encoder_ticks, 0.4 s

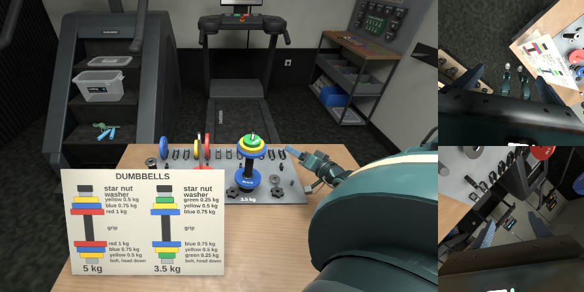R joints 16 83 -75 76 -86 -49 -140, 419 -628 149, 97 -16 -18, 24 77 59, 71. L joints 126 23 -115 63 123 -97 34, 547 180 496, 0 0 -100, 0 -100 0, 110. Torso joints 498. Base. Head -36 39. Camera 98 -51 658, 63 -46 -63, -59 -81 0
2225,2996,1193,2911,1072,1491,457,71,3477,2309,736,2761,3448,945,2439,110,498,0,0,2048,1636,2489

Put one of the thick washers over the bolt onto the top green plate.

2295,3007,1247,2923,1209,1825,560,71,3477,2309,736,2760,3448,945,2439,110,498,0,0,2048,1635,2489
